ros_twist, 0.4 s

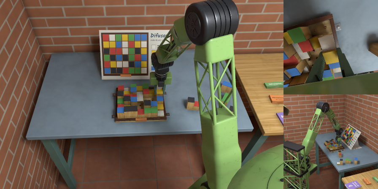R 641 -171 71, 0 0 -100, -58 -81 0, 34. Base. Camera -2 470 1074, 52 -41 -75, -62 -79 1

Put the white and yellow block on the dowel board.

twist: {linear: {x: 0.000, y: -0.001, z: -0.024}, angular: {x: 0.00, y: 0.00, z: 0.00}}
gripper: {position: 0.000}
cmd_vel: {linear: {x: 0.000, y: 0.000}, angular: {z: 0.000}}
